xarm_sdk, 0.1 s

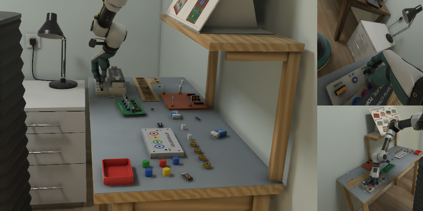R 271 -413 46, 1 -7 -100, 72 69 -4, 8, tips 14 34 124, 24 56 125, 6 58 125, -10 42 56, -22 42 51. Base. Camera -1392 -639 474, 95 -1 -31, 0 -100 4
arm.set_servo_cartesian([271.2, -413.2, 45.8, -177.7, 3.1, 133.6])
arm.set_gripper_position(70)
arm.move_thumb(14.4, 34.3, 124.1)
arm.move_index(24.0, 56.4, 125.2)
arm.move_middle(6.1, 57.9, 125.4)
arm.move_ring(-10.5, 42.4, 55.9)
arm.move_little(-22.1, 41.9, 50.8)
base.move(0.0, 0.0, 0.0)

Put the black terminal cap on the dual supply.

arm.set_servo_cartesian([271.6, -413.1, 46.8, -177.5, 5.0, 126.9])
arm.set_gripper_position(0)
arm.move_thumb(16.0, 44.7, 120.7)
arm.move_index(22.2, 51.1, 123.2)
arm.move_middle(6.3, 52.5, 122.9)
arm.move_ring(-10.2, 42.2, 55.9)
arm.move_little(-21.6, 41.9, 50.7)
base.move(-0.2, 0.0, 0.0)
